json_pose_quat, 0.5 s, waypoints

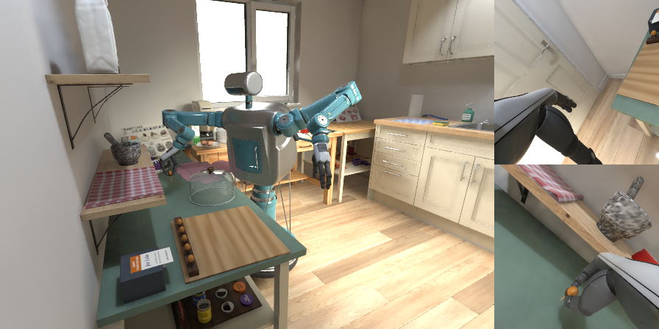R 530 -204 138, 0 0 -100, 87 -50 0, 7, tips 15 30 124, 16 59 125, 7 44 63. L 349 528 212, 0 0 -100, -73 -68 0, 96, tips 15 12 123, 21 -106 124, 4 -106 125. Base. Camera 1196 905 556, -72 -63 -30, -65 76 -2
{"right": {"position": [0.530, -0.204, 0.138], "rotation": [0.002, -0.866, -0.501, -0.001], "gripper": 0.007, "thumb": [0.015, 0.030, 0.124], "index": [0.016, 0.059, 0.125], "middle": [0.007, 0.044, 0.063]}, "left": {"position": [0.349, 0.528, 0.212], "rotation": [0.002, -0.917, 0.398, 0.001], "gripper": 0.096, "thumb": [0.015, 0.012, 0.123], "index": [0.021, -0.106, 0.124], "middle": [0.004, -0.106, 0.125]}, "base": [0.000, 0.000, 0.000]}

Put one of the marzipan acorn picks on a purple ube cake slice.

{"right": {"position": [0.508, -0.249, 0.144], "rotation": [0.000, -0.865, -0.501, 0.001], "gripper": 0.000, "thumb": [0.016, 0.040, 0.121], "index": [0.017, 0.050, 0.122], "middle": [0.007, 0.044, 0.064]}, "left": {"position": [0.349, 0.531, 0.210], "rotation": [0.001, -0.915, 0.404, -0.001]}}
